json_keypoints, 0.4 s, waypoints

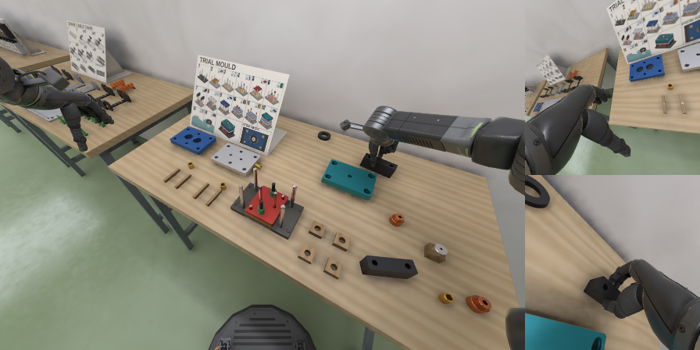R 607 -414 41, -16 -20 -97, 80 -61 0, 26, tips 15 26 125, 23 66 126, 6 67 125, -10 41 58, -21 41 53. L 518 440 224, 0 0 -100, -100 -1 0, 96, tips 15 12 123, 21 -106 124, 4 -106 125, -13 -107 122, -28 -104 102. Base. Head 0 46. Camera 91 1 527, 67 0 -74, 0 -100 0
{"right": {"points": [625.6, -389.1, 156.5, 588.7, -399.7, 40.5, 625.2, -427.5, 40.5], "thumb": [15.0, 25.8, 124.6], "index": [23.3, 66.4, 125.9], "middle": [5.7, 66.8, 125.1], "ring": [-9.6, 40.8, 58.3], "little": [-21.3, 40.7, 52.9]}, "left": {"points": [518.1, 439.4, 343.9, 460.0, 439.5, 224.0, 576.0, 440.1, 223.8], "thumb": [15.0, 12.0, 123.1], "index": [21.1, -105.7, 124.2], "middle": [4.0, -106.2, 125.3], "ring": [-12.6, -106.9, 121.5], "little": [-28.1, -104.4, 102.2]}, "base": [0.0, 0.0, 0.000], "head": [-0.001, 0.798]}

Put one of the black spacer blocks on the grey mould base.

{"right": {"points": [624.1, -386.0, 184.7, 593.1, -401.4, 68.7, 618.0, -420.0, 68.7], "thumb": [19.2, 60.3, 111.1], "index": [20.9, 46.6, 118.8], "middle": [5.2, 51.6, 118.8], "ring": [-10.1, 41.9, 56.4], "little": [-21.0, 41.1, 51.8]}, "left": {"points": [518.0, 439.0, 344.0, 460.1, 439.2, 224.0, 576.1, 439.8, 224.0]}, "base": [-0.2, 0.0, 0.000]}
